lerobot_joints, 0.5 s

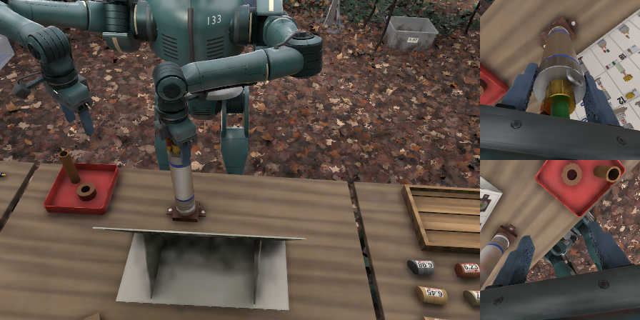R joints 123 59 -109 114 -70 92 91, 398 -254 1045, 0 1 -100, -61 -79 -1, 67. L joints 106 12 -97 86 -75 88 19, 455 -5 1007, 1 1 -100, 80 59 1, 53. Torso joints 367. Base. Camera 1058 124 1633, -69 2 -73, -1 100 4
{"right_j1.pos": 123.4, "right_j2.pos": 58.6, "right_j3.pos": -109.1, "right_j4.pos": 114.0, "right_j5.pos": -70.4, "right_j6.pos": 91.8, "right_j7.pos": 90.8, "right_grip.pos": 61, "left_j1.pos": 105.6, "left_j2.pos": 11.7, "left_j3.pos": -96.9, "left_j4.pos": 85.9, "left_j5.pos": -75.1, "left_j6.pos": 88.4, "left_j7.pos": 19.4, "left_grip.pos": 48, "t1.pos": 366.8, "forward.pos": 0.0, "left.pos": 0.0, "turn_left.pos": 0.0}

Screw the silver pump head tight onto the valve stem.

{"right_j1.pos": 123.5, "right_j2.pos": 58.6, "right_j3.pos": -109.1, "right_j4.pos": 114.1, "right_j5.pos": -70.4, "right_j6.pos": 91.8, "right_j7.pos": 90.8, "right_grip.pos": 61, "left_j1.pos": 101.8, "left_j2.pos": 12.0, "left_j3.pos": -92.0, "left_j4.pos": 85.5, "left_j5.pos": -78.3, "left_j6.pos": 91.9, "left_j7.pos": -40.9, "left_grip.pos": 40, "t1.pos": 366.8, "forward.pos": 0.0, "left.pos": 0.0, "turn_left.pos": 0.0}
